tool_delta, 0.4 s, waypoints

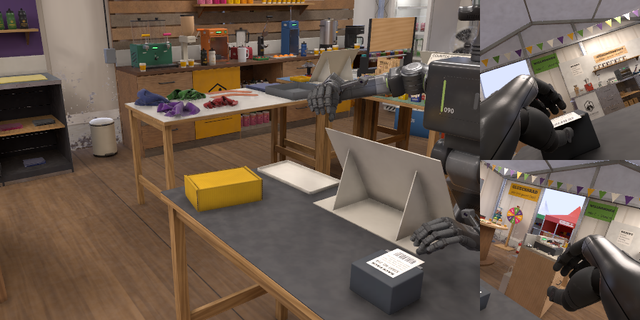R 258 296 1276, -11 64 -76, -46 -71 -53, 24, tips 15 27 125, 21 66 126, 4 66 125, -12 67 122, -27 69 109. L 429 552 953, -88 47 -5, 44 85 29, 29, tips 15 -25 125, 21 -69 125, 4 -69 126, -13 -70 122, -27 -72 109. Base. Camera 643, -1 32 95, 100 2 0

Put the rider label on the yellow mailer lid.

R500500500i500500500m500500500r500500500l500500500 L480489535500500500499t500500500i500499500m500501500r500500500l500500500 B500500500
